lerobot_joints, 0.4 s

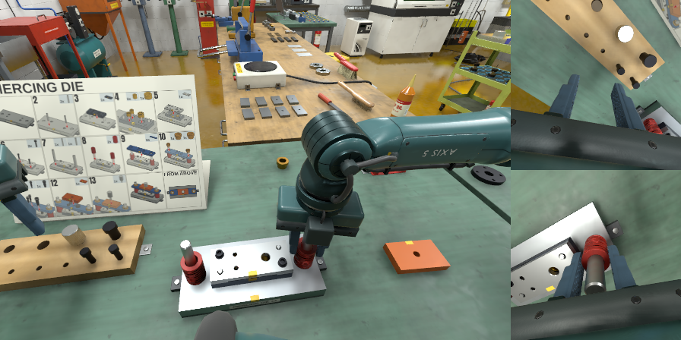R joints 93 43 -89 133 -87 91 -76, 316 -128 75, 2 0 -100, -25 -97 0, 33. L joints 101 73 -82 125 -77 103 -97, 347 297 150, 1 1 -100, 49 -87 0, 44. Torso joints 340. Base. Head -8 40. Camera 114 -12 427, 76 -11 -64, -14 -99 0
{"right_j1.pos": 92.6, "right_j2.pos": 43.5, "right_j3.pos": -88.6, "right_j4.pos": 132.6, "right_j5.pos": -87.3, "right_j6.pos": 91.0, "right_j7.pos": -76.3, "right_grip.pos": 30, "left_j1.pos": 100.8, "left_j2.pos": 73.0, "left_j3.pos": -82.4, "left_j4.pos": 125.0, "left_j5.pos": -77.4, "left_j6.pos": 102.8, "left_j7.pos": -97.1, "left_grip.pos": 40, "t1.pos": 339.6, "forward.pos": 0.0, "left.pos": 0.0, "turn_left.pos": 0.0, "pan.pos": -8.0, "tilt.pos": 40.0}

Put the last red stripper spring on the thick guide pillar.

{"right_j1.pos": 92.8, "right_j2.pos": 43.3, "right_j3.pos": -88.2, "right_j4.pos": 132.3, "right_j5.pos": -86.4, "right_j6.pos": 91.2, "right_j7.pos": -76.4, "right_grip.pos": 41, "left_j1.pos": 100.8, "left_j2.pos": 73.0, "left_j3.pos": -82.4, "left_j4.pos": 125.0, "left_j5.pos": -77.4, "left_j6.pos": 102.8, "left_j7.pos": -97.1, "left_grip.pos": 40, "t1.pos": 339.7, "forward.pos": -0.2, "left.pos": -0.1, "turn_left.pos": 0.0, "pan.pos": -7.9, "tilt.pos": 40.1}
